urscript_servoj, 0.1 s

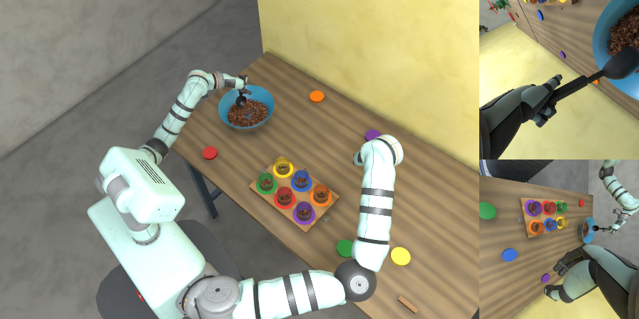R joints 82 54 -41 77 120 -104 -50, 617 -214 328, 61 -20 -77, -23 88 -41, 26, tips 13 20 104, 17 59 105, 4 59 105. L joints 34 36 12 97 68 -70 -76, 638 378 245, 87 37 -33, -35 93 11, 0, tips 55 -80 66, 19 -34 51, 4 -35 46. Torso joints 266. Base. Camera 58 -500 1292, 26 49 -83, 76 -63 -13
servoj([1.4359, 0.9367, -0.7097, 1.3392, 2.0920, -1.8194, -0.8801]) # right
rq_move(171) # right
set_thumb([0.013, 0.020, 0.104]) # right
set_index([0.017, 0.059, 0.105]) # right
set_middle([0.004, 0.059, 0.105]) # right
servoj([0.5904, 0.6248, 0.2122, 1.6870, 1.1850, -1.2154, -1.3246]) # left
rq_move(255) # left
set_thumb([0.055, -0.080, 0.066]) # left
set_index([0.019, -0.034, 0.051]) # left
set_middle([0.004, -0.035, 0.046]) # left
set_torso([0.266])
set_base([0.000, 0.000, 0.0000])

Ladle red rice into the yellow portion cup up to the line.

servoj([1.4376, 0.9372, -0.7100, 1.3388, 2.0934, -1.8209, -0.8793]) # right
rq_move(173) # right
set_thumb([0.012, 0.020, 0.105]) # right
servoj([0.6160, 0.6741, 0.2906, 1.5323, 1.2286, -1.1742, -1.3792]) # left
set_thumb([0.054, -0.080, 0.067]) # left
set_index([0.020, -0.036, 0.048]) # left
set_middle([0.004, -0.039, 0.044]) # left
